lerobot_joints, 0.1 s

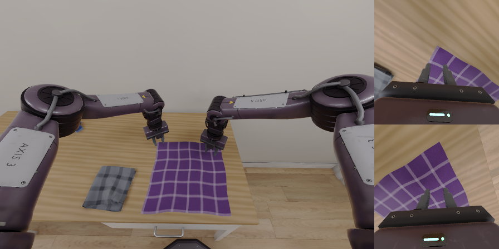R joints 102 19 -127 83 -58 15 2, 534 -120 887, 0 0 -100, -46 -89 0, 34. L joints 96 14 -127 62 -61 21 -11, 598 149 880, -1 0 -100, 45 -89 0, 31. Torso joints 764. Base. Head 0 45. Camera 139 0 1477, 70 0 -71, 0 -100 0
{"right_j1.pos": 101.5, "right_j2.pos": 18.8, "right_j3.pos": -126.7, "right_j4.pos": 82.8, "right_j5.pos": -58.3, "right_j6.pos": 14.5, "right_j7.pos": 2.1, "right_grip.pos": 31, "left_j1.pos": 96.4, "left_j2.pos": 14.1, "left_j3.pos": -127.0, "left_j4.pos": 62.3, "left_j5.pos": -60.5, "left_j6.pos": 21.4, "left_j7.pos": -11.4, "left_grip.pos": 28, "t1.pos": 764.2, "forward.pos": 0.0, "left.pos": 0.0, "turn_left.pos": 0.0, "pan.pos": -0.1, "tilt.pos": 45.0}

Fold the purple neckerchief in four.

{"right_j1.pos": 98.4, "right_j2.pos": 17.1, "right_j3.pos": -126.6, "right_j4.pos": 73.6, "right_j5.pos": -58.7, "right_j6.pos": 16.7, "right_j7.pos": -12.4, "right_grip.pos": 30, "left_j1.pos": 94.3, "left_j2.pos": 12.1, "left_j3.pos": -126.6, "left_j4.pos": 57.0, "left_j5.pos": -60.8, "left_j6.pos": 21.9, "left_j7.pos": -22.3, "left_grip.pos": 28, "t1.pos": 763.9, "forward.pos": 0.0, "left.pos": 0.0, "turn_left.pos": 0.0, "pan.pos": 0.0, "tilt.pos": 45.0}
